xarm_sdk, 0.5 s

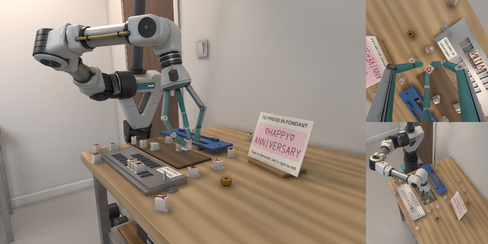R 730 -130 90, 21 10 -97, -86 -46 -23, 26, tips 0 -19 199, 17 10 200, -17 10 200. Camera 1302 -502 268, -84 52 -19, 53 85 -4
arm.set_servo_cartesian([729.7, -130.3, 90.2, -166.8, -0.5, -62.0])
arm.set_gripper_position(128)
arm.move_thumb(0.0, -19.1, 199.5)
arm.move_index(17.1, 10.3, 199.7)
arm.move_middle(-17.1, 9.8, 199.9)

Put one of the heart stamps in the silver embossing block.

arm.set_servo_cartesian([593.6, -205.6, 85.0, -172.0, -5.4, -83.1])
arm.set_gripper_position(118)
arm.move_thumb(0.0, -19.3, 199.5)
arm.move_index(15.0, 9.0, 198.8)
arm.move_middle(-15.1, 9.8, 198.9)
